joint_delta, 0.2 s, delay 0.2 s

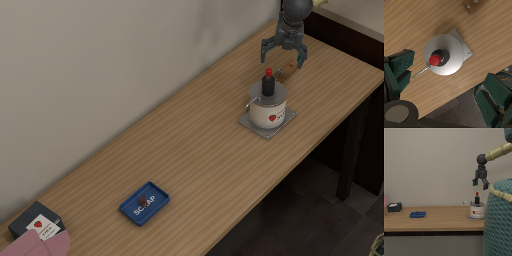R joints 156 28 35 112 130 62 122, 675 -159 282, 19 -5 -98, -94 -29 -17, 105. Torso joints 503. Base. Camera 272 1220 1502, 33 -60 -73, -91 -41 -7

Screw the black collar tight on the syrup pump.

R542568542595364484483500
